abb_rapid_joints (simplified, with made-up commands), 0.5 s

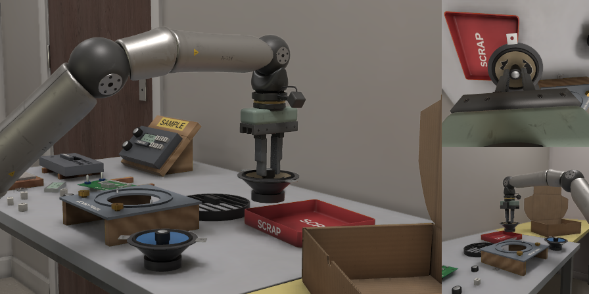R joints 45 43 53 64 -33 88 -89, 616 -187 133, -1 0 -100, -100 1 1, 25. Torso joints 361. Camera -320 -1270 408, 60 79 -16, 80 -60 0
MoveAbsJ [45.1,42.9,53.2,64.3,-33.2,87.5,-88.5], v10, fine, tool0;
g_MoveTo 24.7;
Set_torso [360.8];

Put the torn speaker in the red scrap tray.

MoveAbsJ [34.7,52.7,49.1,43.8,-37.2,94.3,-92.8], v200, fine, tool0;
g_MoveTo 0.2;
